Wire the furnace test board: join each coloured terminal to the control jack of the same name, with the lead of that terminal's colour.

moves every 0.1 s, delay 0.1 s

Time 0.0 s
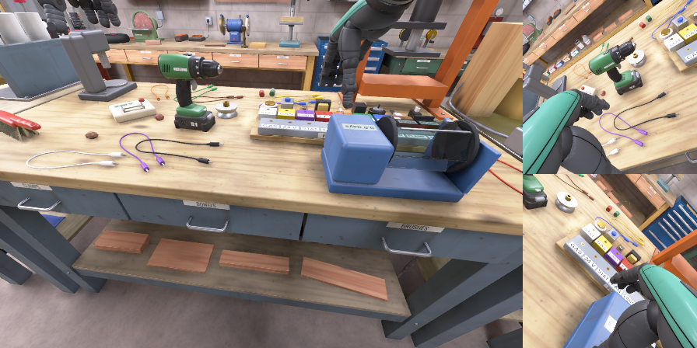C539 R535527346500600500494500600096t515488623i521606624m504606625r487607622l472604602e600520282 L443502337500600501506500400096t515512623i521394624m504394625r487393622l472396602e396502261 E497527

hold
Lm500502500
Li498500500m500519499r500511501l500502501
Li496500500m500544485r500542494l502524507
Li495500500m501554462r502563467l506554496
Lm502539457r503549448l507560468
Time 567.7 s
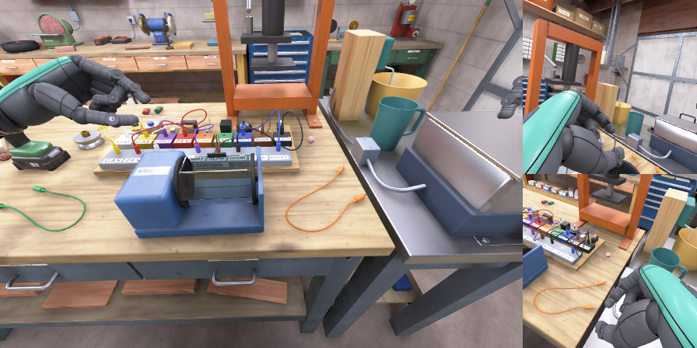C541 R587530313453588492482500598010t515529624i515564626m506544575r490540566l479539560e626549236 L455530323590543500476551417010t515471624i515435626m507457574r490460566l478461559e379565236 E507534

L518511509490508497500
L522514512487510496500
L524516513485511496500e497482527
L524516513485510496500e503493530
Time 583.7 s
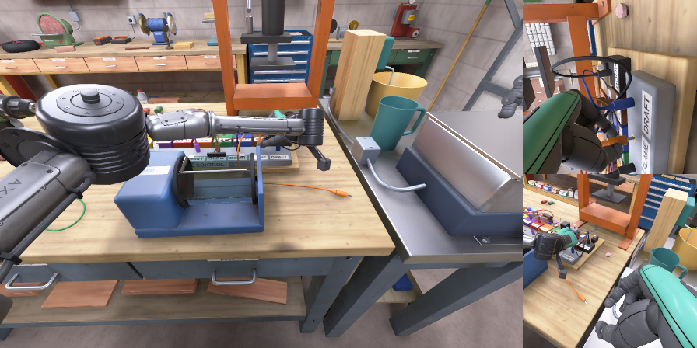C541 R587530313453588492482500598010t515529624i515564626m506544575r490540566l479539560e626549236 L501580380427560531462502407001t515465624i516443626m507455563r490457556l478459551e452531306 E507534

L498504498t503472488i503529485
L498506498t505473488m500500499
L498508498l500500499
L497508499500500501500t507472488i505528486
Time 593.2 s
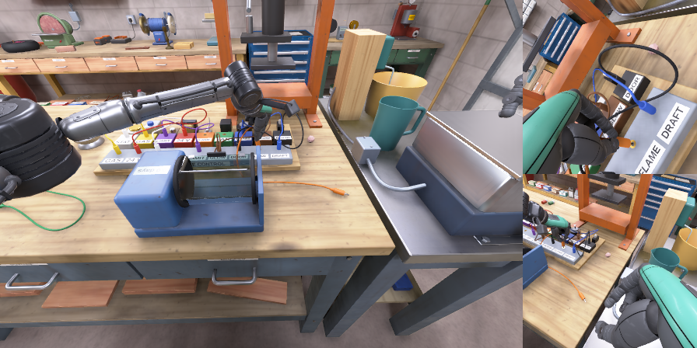C541 R587530313453588492482499598010t515529624i515564626m506544575r490540566l479539560e626549236 L498578383485598515463508408000t513460624i516444625m507457570r490459561l478460556e426534303 E507534

Lt502512501r500501503l500500502
Lt500505500m500499502l500500502
Lt500500501m499499502r500499502
Lt500498500m499499503
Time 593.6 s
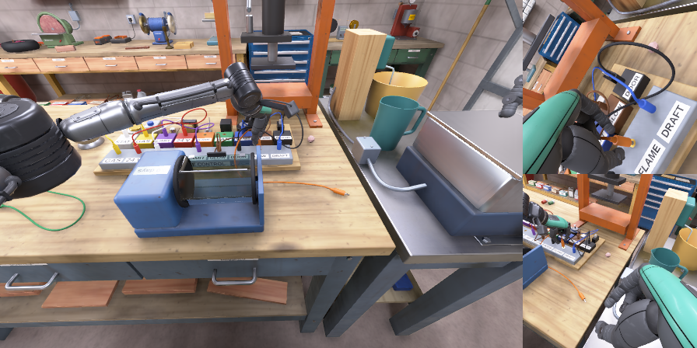C541 R587530313453588492482500598010t515529624i515564626m506544575r490540566l479539560e626549236 L497578383485598515463508408011t515473624i515436625m507457573r490461565l478460558e426534303 E507534

L500499499t500498500m499499503
L501498499m500499502l501501501
L500495500
L499494501
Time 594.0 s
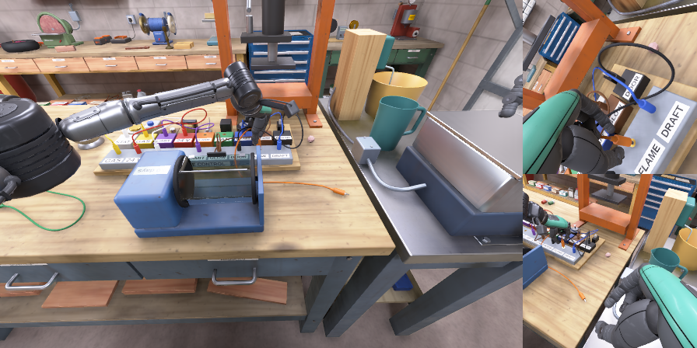C541 R587530313453588492482500598010t515529624i515564626m506544575r490540566l479539560e626549236 L498578382485598515463508408010t515471624i515435625m506456575r490460566l479461560e426534303 E507534

L499495501
Lm500500499
hold
hold
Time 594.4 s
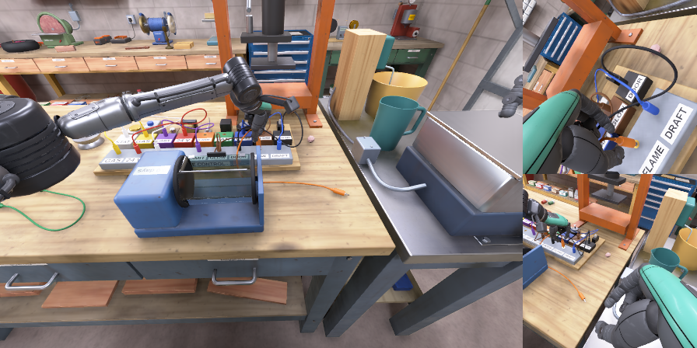C541 R587530313453588492482500598010t515529624i515564626m506544575r490540566l479539560e626549236 L497576383485598515463508408010t515471624i515435625m506456575r490460566l479461560e426533303 E507534

hold
L499502501
L498504502t500497500i500501500
L498504501t500495500i500503500
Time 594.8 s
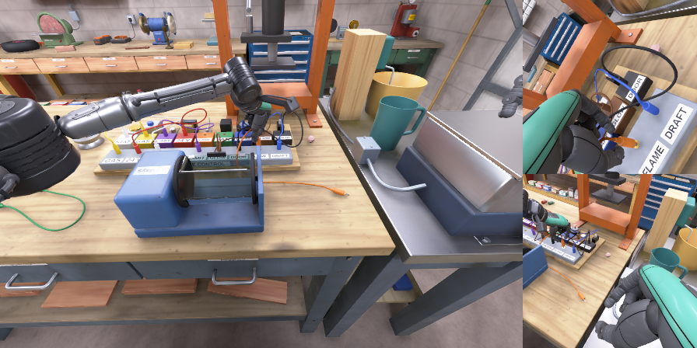C541 R587530313453588492482500598010t515529624i515564626m506544575r490540566l479539560e626549236 L497577383485598515463508408010t515471624i515435625m506456574r490460566l479461560e426534303 E507534

hold
L500500500t500496500i500503500
Lt500496500i500504500
Lt499496500
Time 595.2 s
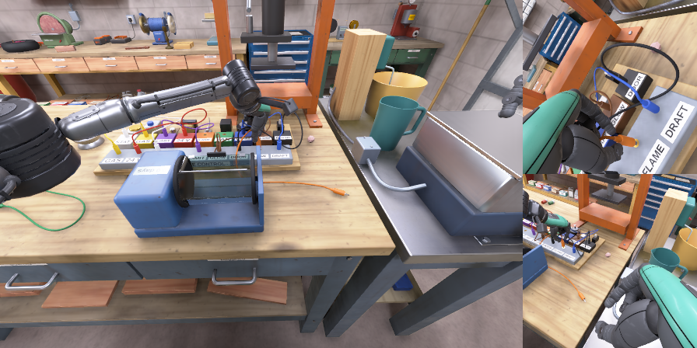C541 R587530313453588492482500598010t515529624i515564626m506544575r490540566l479539560e626549236 L497577383485598515463508408003t515465624i516438625m506456574r490460566l479461560e426534303 E507534

Lt499496500i500504500
Lt500499500i501504500
Lt500501500i500504501
Li500504500
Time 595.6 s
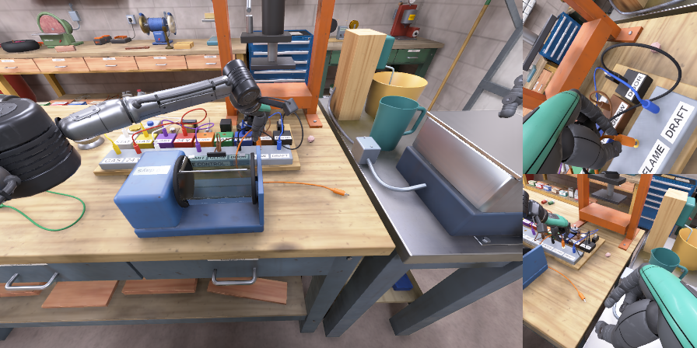C541 R587530313453588492482500598010t515529624i515564626m506544575r490540566l479539560e626549236 L497577383485598515463508408000t515463625i516443625m506456574r490460566l479461560e426534303 E507534

Li500506500
Lt501497499i501503499
Lt501492498i501507498m500500499r500500499l500500499
Lt501493498i501505498m500500497r500500497l500500497
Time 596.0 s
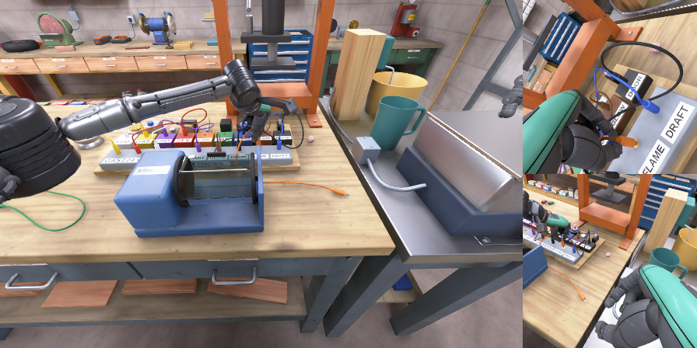C541 R587530313453588492482500598010t515529624i515564626m506544575r490540566l479539560e626549236 L497577383485598515463508408000t515464625i516446626m506456574r490460566l479461560e426534303 E507534

hold
L501500498i501505498m500500497r500500497l501500497
Lm500500497r500500497l501499498
L501502498i501506498m500500497e500497500
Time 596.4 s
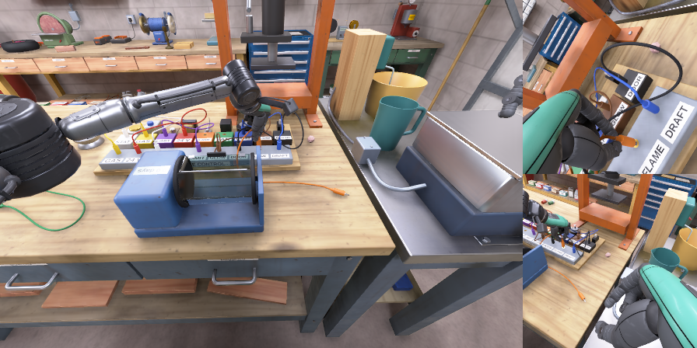C541 R587530313453588492482500598010t515529624i515564626m506544575r490540566l479539560e626549236 L497577383485598515463508408000t515462624i516446626m506456571r490460563l479461556e426534303 E507534

L500505499t500494498m500500497r500499498l500499499
L500507499i501507498l500499498
L499508500t501493498i501508498m500500498r500499498
L499509500t501492498i501509497m500500498r500499498l500499498
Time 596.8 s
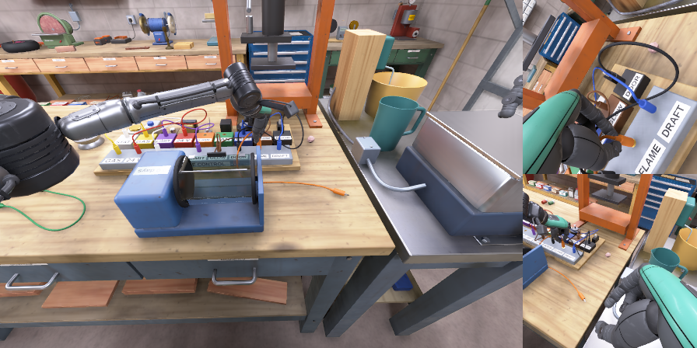C541 R587530313453588492482499598010t515529624i515564626m506544575r490540566l479539560e626549236 L497579383485598515463508408000t515462624i516446626m506456567r490459560l479459554e426534303 E507534

L499511500t502491497i502510496m500500497r500499498
L499513500t502490497r499499498l500499498
L499513500m500499498r499499498
L499514499
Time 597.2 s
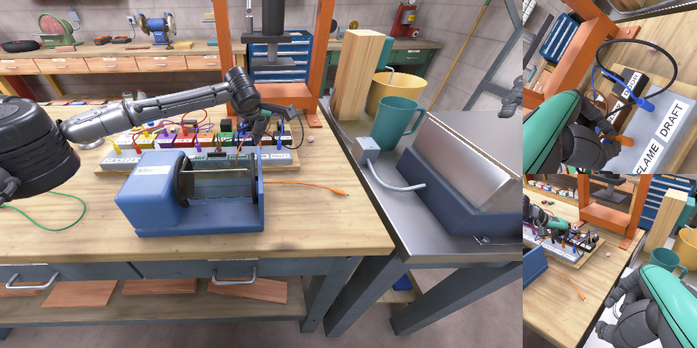C541 R587530313453588492482499598010t515529624i515564626m506544575r490540566l479539560e626549236 L497580383485598516463509408000t514461624i516446626m506456564r490458558l478458552e425534303 E507534

L499516499t501494498i501508497
L499519499
L499521499m500501502r500500501l500501501
L499521499
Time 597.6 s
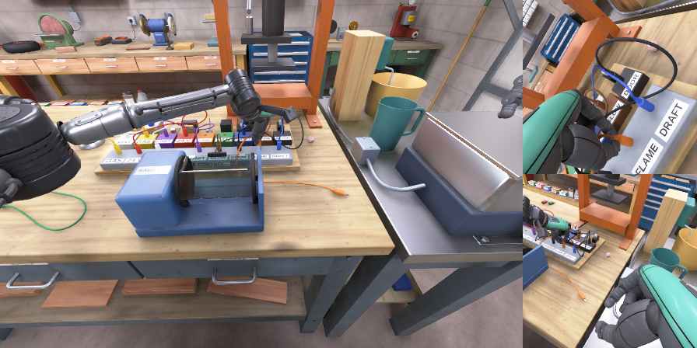C541 R587530313453588492482499598010t515529624i515564626m506544575r490540566l479539560e626549237 L497580384485598517463510408000t514461623i516445626m506455564r490458557l478458551e425535304 E507534

L499520499
L500515500
L500508500m500500501r500500501l501500501
L500502500
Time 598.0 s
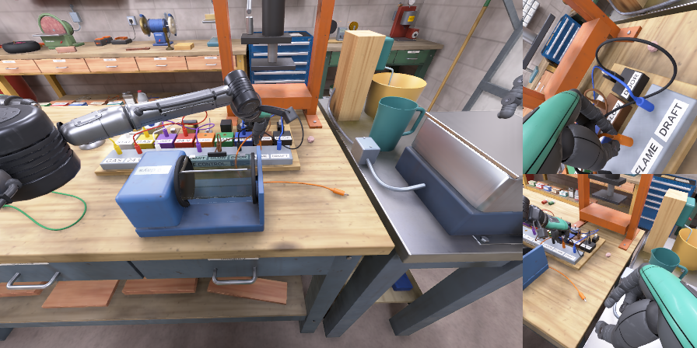C541 R587530313453588492482499598010t515529624i515564626m506544575r490540566l479539560e626549237 L497580383485598516463510408000t514461623i516445626m506456565r490458558l478459552e425535304 E507534

L501497500
L501496500
Lt502492498i502510497
Lt502491497i502511496m500500499r500500499l500500499
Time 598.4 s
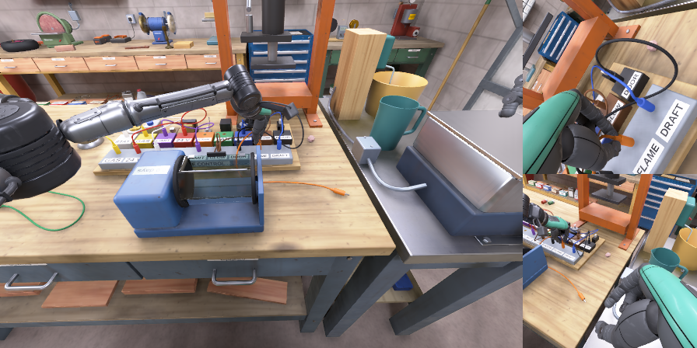C542 R587530313453588491482500598010t515529624i515564626m506544575r490540566l479539560e626548236 L497580383484598514463508407000t514462624i516446625m506456566r490458559l478459553e426534303 E507534

Lm500499498r500500498
Lm500500498l500500499
Lt501495498i501505498m500500501r500500501l500500501
Lt500503500i499496500m500502504r500503503
Lt500509500i498489500m500501508r500502506l500501504
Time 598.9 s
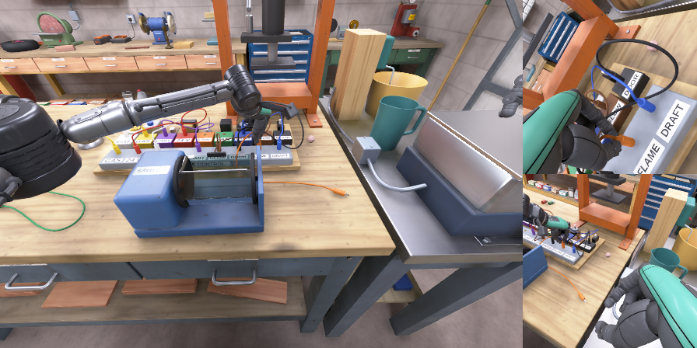C541 R587530313453588492482500598010t515529624i515564626m506544575r490540566l479539560e626549236 L497579383485598515463508408000t515462624i517446625m506456565r490458558l478459553e426534303 E507534

Lt500509501i498489500r500501504
Li499492500m500500505r500500503
Lm500500502r500500502l501500502
Li500499500m500500502r500500502
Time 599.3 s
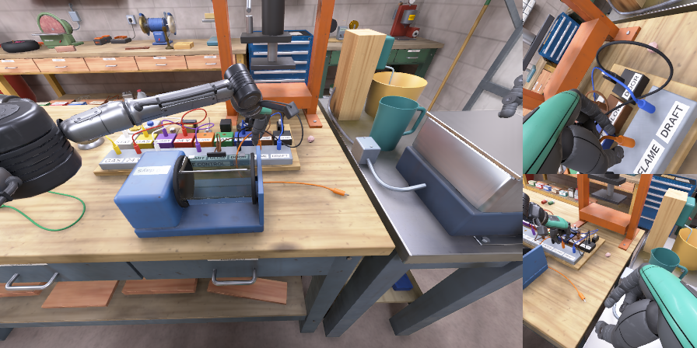C541 R587530313453588492482500598010t515529624i515564626m506544575r490540566l479539560e626549236 L497579383485598515463508408010t515471625i515436625m506457573r490460563l478460556e426534303 E507534

Lm500500501r500500502l500500502
hold
L500498499r500500501l500500501
L504491498
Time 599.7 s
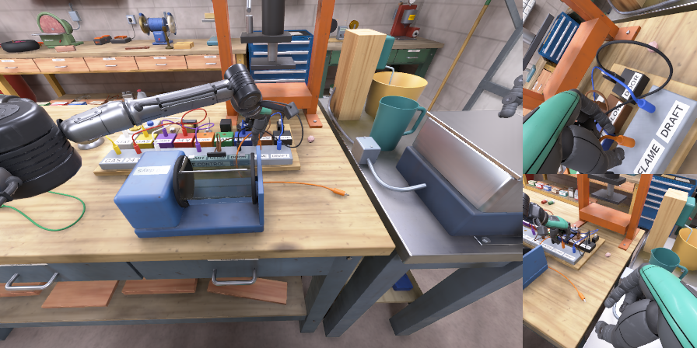C541 R587530313453588492482500598010t515529624i515564626m506544575r490540566l479539560e626549236 L497579383485598515463508408011t515472625i515435625m506457574r490460566l478460559e426534303 E507534

L509482496l501501501
L512476494e507487501
L515474491499500498500e507486501
L522475484496500493500
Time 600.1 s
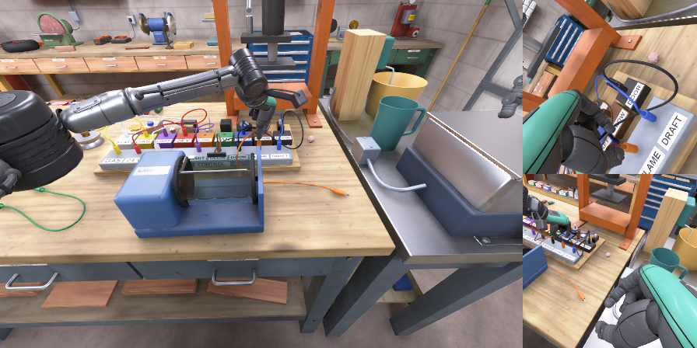C541 R587530313453588492482500598010t515529624i515564626m506544575r490540566l479539560e626549236 L502570380486598514463508408011t515472625i515435625m506457574r490460566l479461560e428530303 E507534

L529481476493500488500
L533488471492501485500
L536495468491501484500
L536500468491500484500e503508501
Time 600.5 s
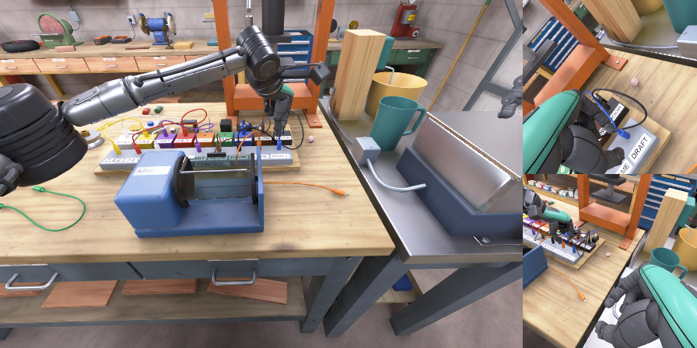C541 R587530313453588492482500598010t515529624i515564626m506544575r490540566l479539560e626549236 L515564370504600505463506407011t515472625i515435625m506457574r490460566l479461560e430530304 E507534

L534505469491500484500e502510501
L531513472491500484500e499516500
L526522476491499484500
L519530482492499484500
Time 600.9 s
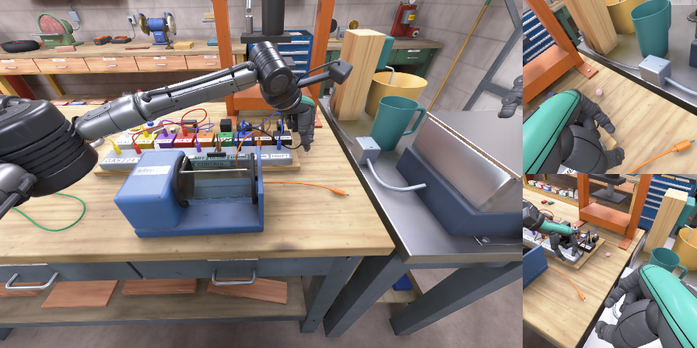C541 R587530313453588492482500598010t515529624i515564626m506544575r490540566l479539560e626549236 L532569356530595491465502406011t515472625i515435625m506457574r490460566l479461560e430537304 E507534

L513537488493499485500
L508534492494500488500
L505524495496500491500
L503512497
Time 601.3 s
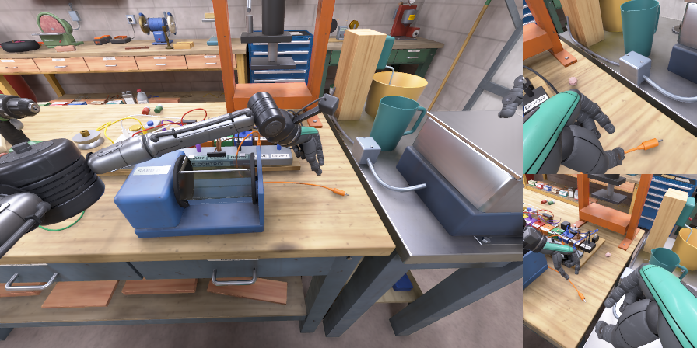C541 R587530313453588492482500598010t515529624i515564626m506544575r490540566l479539560e626549236 L537582351545588483466500406011t515472625i515435625m506457574r490460566l479461560e428547302 E507534

hold
hold
hold
L500500500e499491501
Le498481503
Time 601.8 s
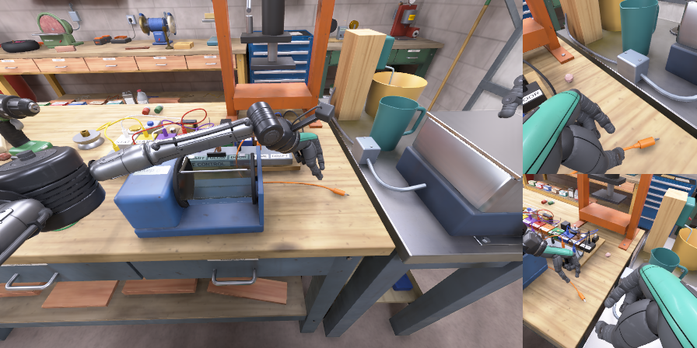C541 R587530313453588492482500598010t515529624i515564626m506544575r490540566l479539560e626549236 L537584351547586483466500406011t515472625i515435625m506457574r490460566l479461560e427548302 E507534

L500500500e498475503
L499501500499500500500e499474503
Le500473502
Le501480501
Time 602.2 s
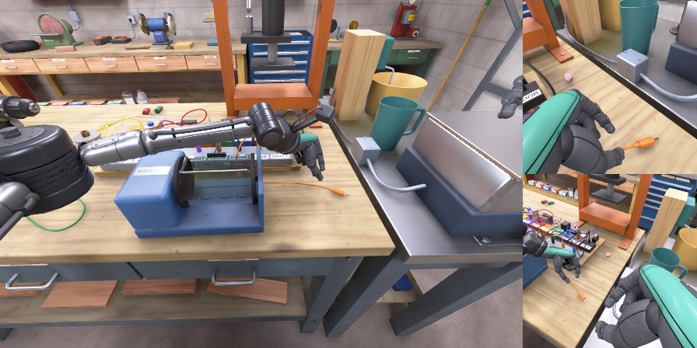C541 R587530313453588492482500598010t515529624i515564626m506544575r490540566l479539560e626549236 L537584351547586482466500406011t515472625i515435625m506457574r490460566l479461560e427537303 E507534

hold
hold
hold
L509507496501500499500
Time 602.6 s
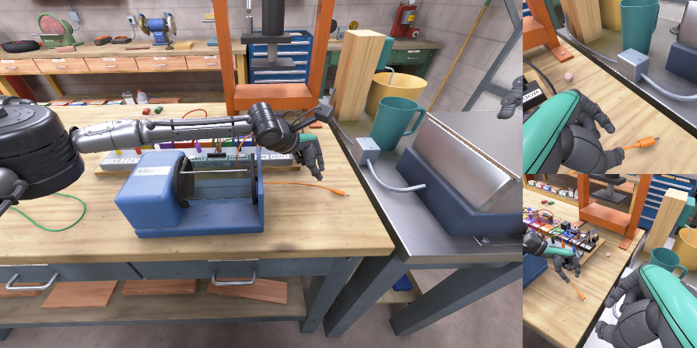C541 R587530313453588492482500598010t515529624i515564626m506544575r490540566l479539560e626549236 L537584351547586482466500406011t515472625i515435625m506457574r490460566l479461560e427535303 E507534

L519515493
L525521491502500498500
L526523491502500498500
L518522493
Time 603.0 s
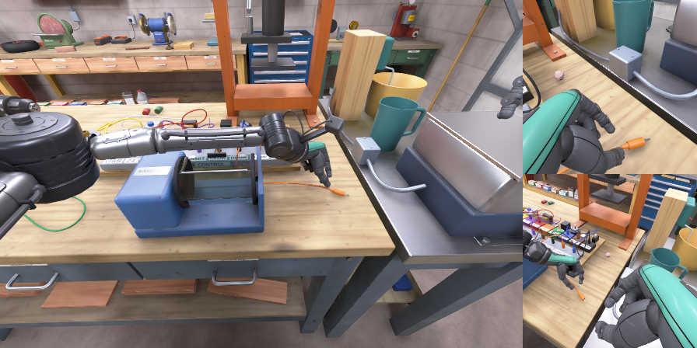C541 R587530313453588492482500598010t515529624i515564626m506544575r490540566l479539560e626549236 L546591348549586484465502406011t515472625i515435625m506457574r490460566l479461560e434541305 E507534

L509517496e507508500
L502512499500500499500e503504500
L500508500
L500507500
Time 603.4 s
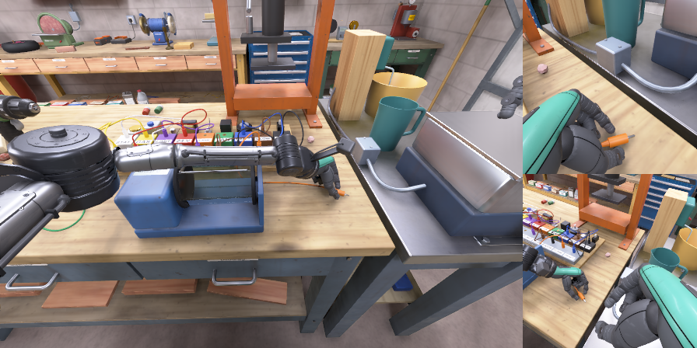C541 R587530313453588492482500598010t515529624i515564626m506544575r490540566l479539560e626549236 L549597347550585484465503406011t516472625i515435625m506457574r490460566l479461560e436543305 E507534

hold
Lt497500499
hold
Lt497497500i500502500
Lt498496500i500504500
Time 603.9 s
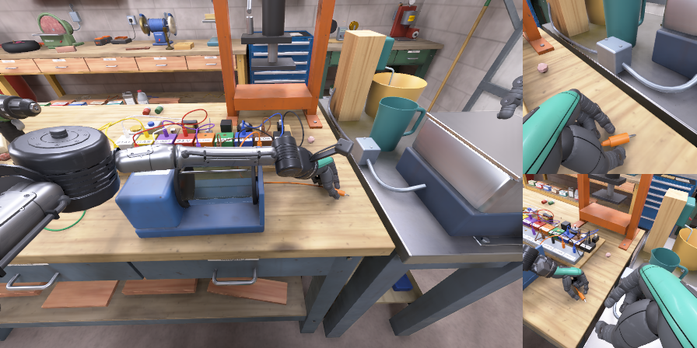C541 R587530313453588492482500598010t515529624i515564626m506544575r490540566l479539560e626549236 L549597347550585484465503406011t517472624i515435625m506457574r490460566l479461560e436543305 E507534

L501505499
Lt498496500i501505500
L500505500t498496500i501505500
Lt498496500i501505500
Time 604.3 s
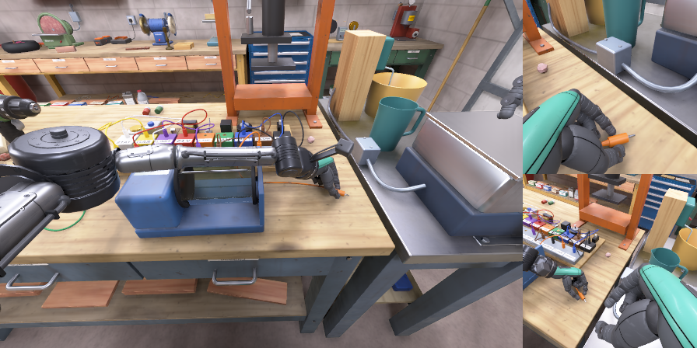C541 R587530313453588492482499598010t515529624i515564626m506544575r490540566l479539560e626549236 L549597347550585484465503406004t518468624i516441626m506457574r490460566l479461560e436543305 E507534

Lt497496500i500505500
Lt498498499i500503499
Lt498493497i501507497m500500498r500499498l500500499
Lt499489496i502510496m500500497r500500497l501500497
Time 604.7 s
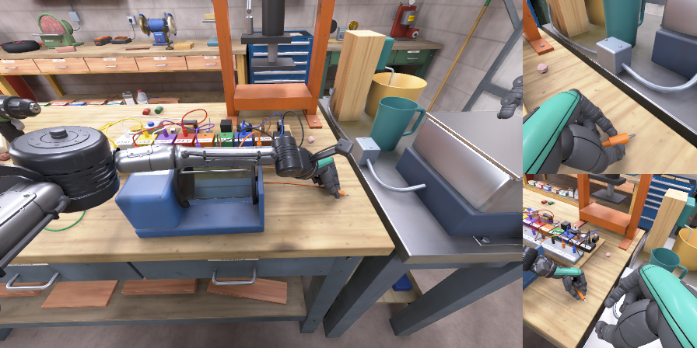C541 R587530313453588492482499598010t515529624i515564626m506544575r490540566l479539560e626549236 L549598347550585484465503406003t518468624i516443625m506457574r490460566l479461559e436543305 E507534

L500503500t498488496m500500497r500500497
L500499500i501509497m500500497r500500497l501500497
L500493501t498489497m500500497r500500497
L500488501t499491497i501508497m500500497r500500497l500500498
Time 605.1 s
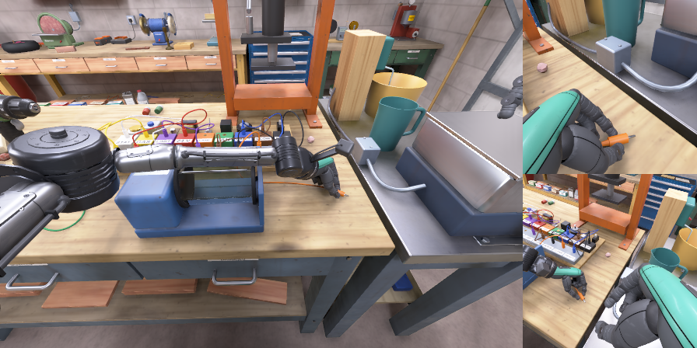C541 R587530313453588492482500598010t515529624i515564626m506544575r490540566l479539560e626549236 L549597347550585484465503406002t516467624i516443625m506456570r490460561l479461556e436543305 E507534

L500485500t501495499i501505498m500500497r500500497l500500498
L500486499t501496499i501504499m500500497r500499498l500499498
L500488499
L500493500i500504499r500498500l500499500
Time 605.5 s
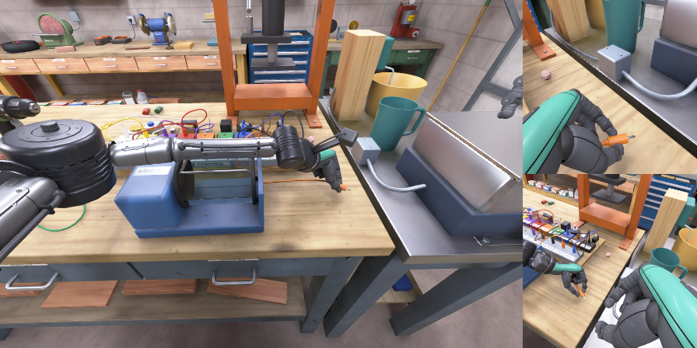C541 R587530313453588492482500598010t515529624i515564626m506544575r490540566l479539560e626549236 L549591347550585484465503406003t517467624i516442625m507456566r490459559l479460553e436540305 E507534

hold
hold
hold
L497488501502500503500
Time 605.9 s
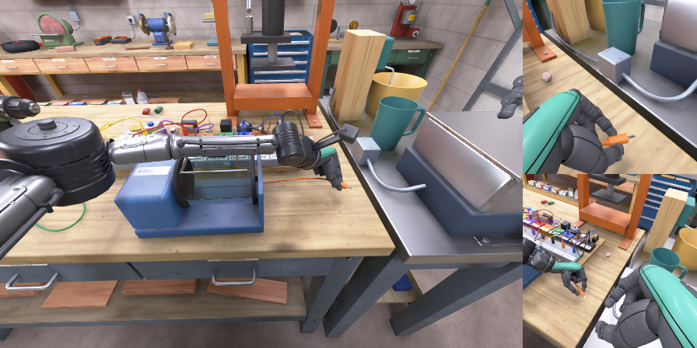C541 R587530313453588492482500598010t515529624i515564626m506544575r490540566l479539560e626549236 L549590347550585484465503406003t517467624i516442625m507456566r490458559l479459554e435540305 E507534

L493476503503500507500e501478501
L490463505504499511500t501495499i501505498m500500501e504469501
L488455507505499514500e505464499
L485451509506499516500e506463497
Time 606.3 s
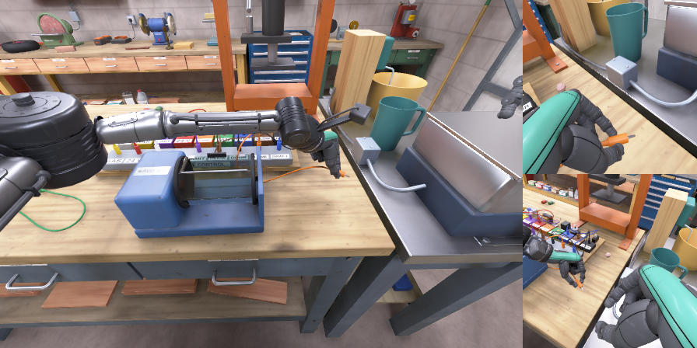C541 R587530313453588492482500598010t515529624i515564626m506544575r490540566l479539560e626549236 L546579349540591489466503406003t517467624i516443625m507456567r490458559l479459554e436532305 E507534

L482452512506498517500t500493498i501505498m500500499e509465496
L477458515506498517500t500492498i501507498m500499498r499500499l500500499e507470495
L472465519506499518500t500491498i501508498m500499497r499499498l500499498e505475495
L468472524507499518500t500490497i501509497r500499498e503479494
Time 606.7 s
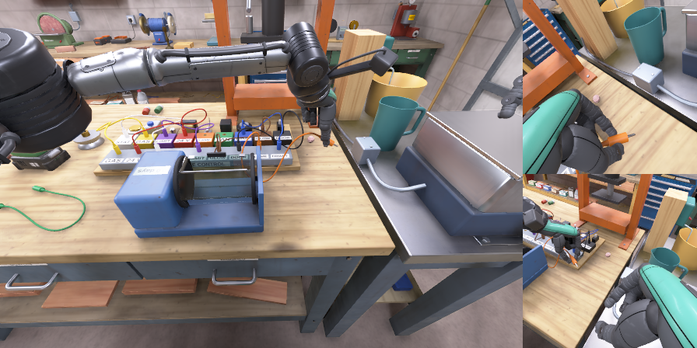C541 R587530313453588492482500598010t515529624i515564626m506544575r490540566l479539560e626549236 L536560355516599498468504405002t517466624i516442625m507456566r490458559l478459553e438517303 E507534

L464481527507498517500t501490497i502511496m500500498r500499498e503484496
L461489529506498517500t501493498i501507498l500500499e499489496
L459494531505498516500t500496499i500504499m499500500e498492497
L459499531505498516500m500500502r500501501l501500501
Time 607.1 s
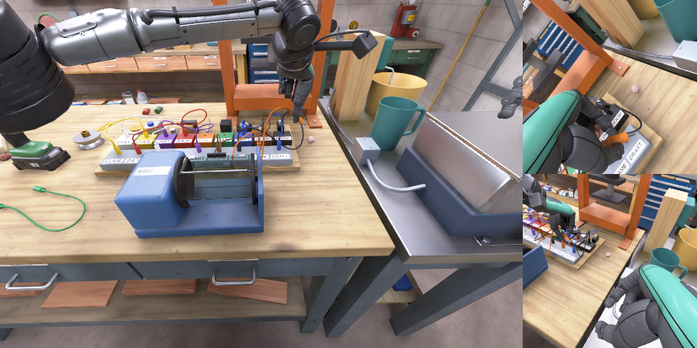C541 R587530313453588491482500598010t515529624i515564626m506544575r490540566l479539560e626549236 L517552369488599508469504405003t517466624i516442626m506455563r490457556l478459551e439510301 E507534

L459498531506498515500t500495499i501507498
L459499531506499515500t500493498i501508497m500500501r500500501
L459499531505499516500t500492498i501509497m500500499r500499499
L460502530505498516500t500490497m500500498l500500499e504498500
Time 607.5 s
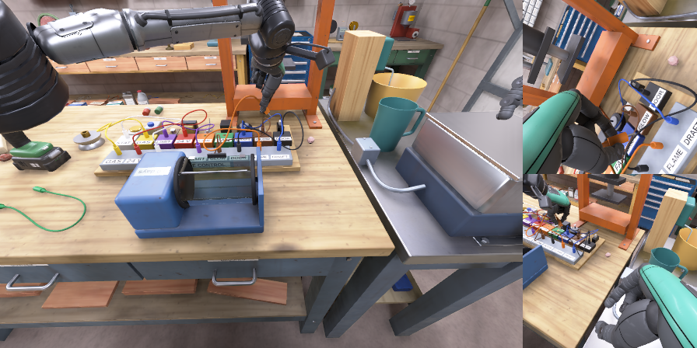C541 R587530313453588492482500598010t515529624i515564626m506544575r490540566l479539560e626549236 L498552383465593515471504405003t517467624i516443625m506455565r490457557l479459552e438510301 E507534

L461506530506498515500t501489497i502510497
L463510529506498515500
L465517526505498515500i502511496r500500499
L469523523505499514500
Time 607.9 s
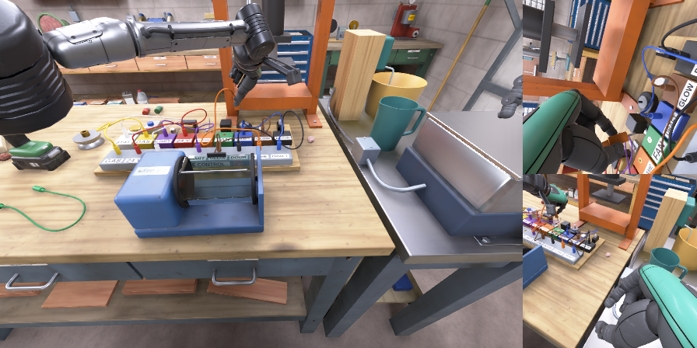C541 R587530313453588492482500598010t515529624i515564626m506544575r490540566l479539560e626549236 L480555395445581520473505404002t518466624i516443626m507455563r490457556l478459551e440512302 E507534

L472528521504499514500
L474529518504499513500
L475529515504499511500t500490497i501510497
L475525511503499507500t500491497i501508497m500500499e499510502
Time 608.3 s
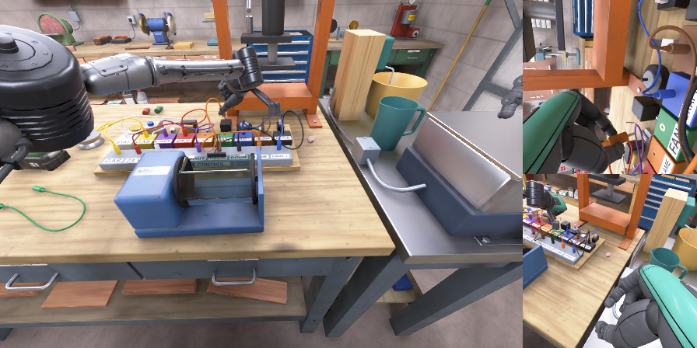C541 R587530313453588492482500598010t515529624i515564626m506544575r490540566l479539560e626549236 L468567403430568523473505404002t518466624i516443625m507455563r490457556l478459551e441519304 E507534

L475519507502499504500t500495499i501505499m499500500
L475513503501500502500m500500502r500500501l500500501
L477512500t499496499r500501502l500501502
L479509499m500500502r500501502
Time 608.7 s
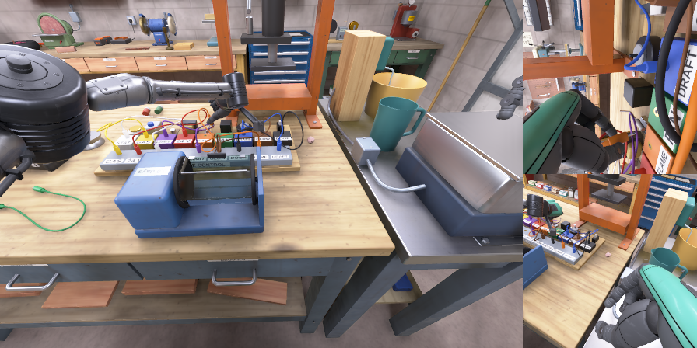C541 R587530313453588492482500598010t515529624i515564626m506544575r490540566l479539560e626549236 L457574406427564524474506404003t518466625i516442626m507455565r490458557l478459552e437522304 E507534

L483508499500500500500
L490505500
Lm500501501r500500501l501500501
L500499500
